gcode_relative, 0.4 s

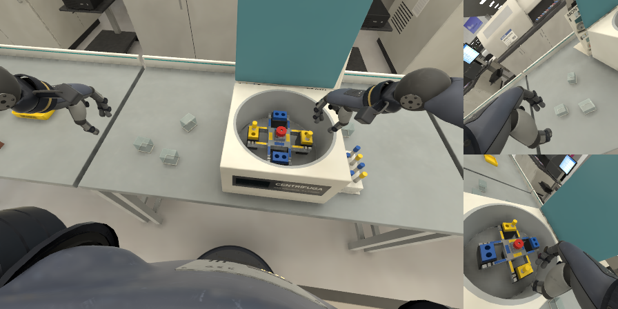R 533 -169 238, 3 2 -100, 72 69 3, 28, tips 14 25 124, 24 68 125, 7 69 125, -10 40 63, -22 39 59. L 380 420 279, 0 0 -100, -99 -15 0, 44, tips 15 -17 124, 24 -76 126, 7 -76 125, -10 -40 66, -21 -39 59. Base. Camera 117 15 666, 51 11 -85, 21 -98 0

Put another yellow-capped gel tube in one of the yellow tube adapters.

T1 G91 G1 X-9.3 Y-27.5 Z12.3 A-0.2 B0.2 C-15.7 S28.4
T1 M100 (ring) 0.0 0.0 2.5
T2 G91 G1 X0.0 Y0.0 Z0.0 A0.0 B0.0 C0.0 S43.4
